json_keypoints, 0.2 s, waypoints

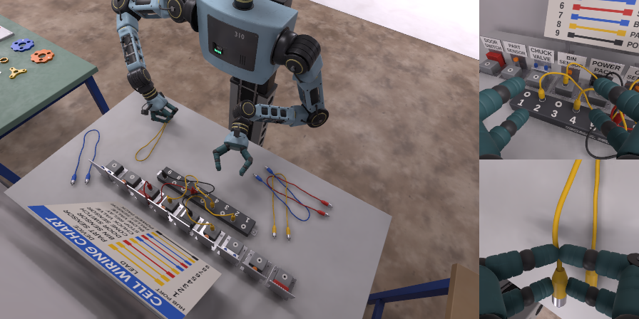R 295 -198 44, -2 47 -88, 24 -85 -47, 0, tips 19 -7 108, 19 7 107, -19 12 108, -19 -12 108. L 428 203 183, 88 31 -35, 33 -94 0, 64, tips 19 40 123, 19 -40 123, -19 -40 124, -19 40 124. Base. Camera 807 419 930, -49 -24 -84, -52 85 6
{"right": {"points": [297.7, -254.7, 149.6, 292.8, -189.3, 48.6, 297.5, -206.3, 39.3], "thumb": [18.6, -7.0, 107.8], "index": [18.6, 6.9, 107.2], "middle": [-18.6, 12.5, 107.6], "ring": [-18.6, -11.9, 107.9]}, "left": {"points": [321.8, 165.4, 224.9, 441.9, 163.5, 183.3, 413.9, 242.4, 183.1], "thumb": [18.6, 40.0, 123.1], "index": [18.6, -40.0, 123.5], "middle": [-18.6, -39.9, 123.6], "ring": [-18.6, 39.8, 123.8]}, "base": [0.0, 0.0, 0.000]}

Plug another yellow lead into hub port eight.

{"right": {"points": [300.5, -243.0, 140.4, 309.4, -151.0, 63.3, 314.2, -164.9, 49.8], "thumb": [18.6, 2.5, 100.4], "index": [18.6, -6.9, 94.7], "middle": [-18.6, -2.4, 95.5], "ring": [-18.6, 2.8, 95.5]}, "left": {"points": [321.5, 165.5, 224.9, 441.6, 163.6, 183.3, 413.6, 242.4, 183.0], "thumb": [18.6, 39.9, 123.1], "index": [18.6, -40.1, 123.5], "middle": [-18.6, -39.5, 123.2], "ring": [-18.6, 39.5, 123.4]}, "base": [-0.1, 0.1, 0.000]}
